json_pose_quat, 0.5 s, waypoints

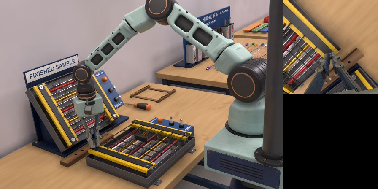R 587 128 91, 1 0 -100, 47 88 0, 9. Base. Camera -316 909 714, 60 -72 -36, -79 -61 -8
{"arm": {"position": [0.587, 0.128, 0.091], "rotation": [0.003, 0.243, 0.970, -0.001], "gripper": 0.009}, "base": [0.000, 0.000, 0.000]}

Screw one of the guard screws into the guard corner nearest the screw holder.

{"arm": {"position": [0.587, 0.129, 0.086], "rotation": [0.002, 0.702, 0.712, 0.000], "gripper": 0.000}}
